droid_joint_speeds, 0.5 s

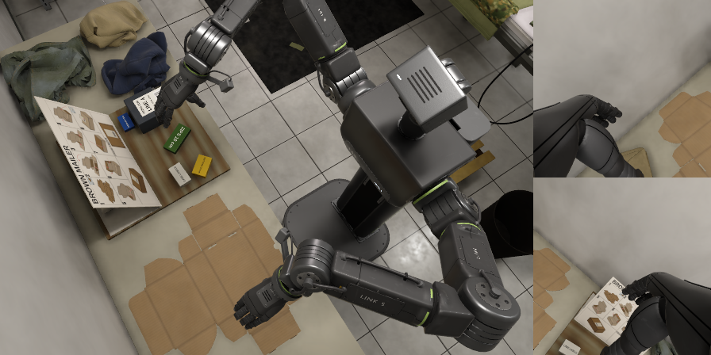R joints -8 127 29 105 110 -63 33, 486 -314 1340, 0 0 -100, 100 0 0, 81, tips 13 -10 103, 18 89 104, 3 90 105, -11 90 102, -24 88 86. L joints 140 34 -119 96 99 -68 58, 552 133 1321, 0 0 -100, -100 0 0, 81, tips 13 10 103, 18 -89 104, 3 -90 105, -11 -90 102, -24 -88 86. Torso joints 826. Base. Camera 596 178 2189, -21 -28 -94, -85 53 3

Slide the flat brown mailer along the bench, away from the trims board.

[0.00, 0.00, 0.00, 0.00, 0.00, 0.00, 0.00, 0.00, 0.000, 0.000, 0.000, 0.000, 0.000, 0.000, 0.000, 0.000, 0.000, 0.000, 0.000, 0.000, 0.000, 0.000, 0.000, -0.11, -0.01, 0.07, 0.01, -0.03, 0.04, -0.08, 0.00, 0.000, 0.000, 0.000, 0.000, 0.000, 0.000, 0.000, 0.000, 0.000, 0.000, 0.000, 0.000, 0.000, 0.000, 0.000, 0.000, 0.000, 0.000, 0.000]
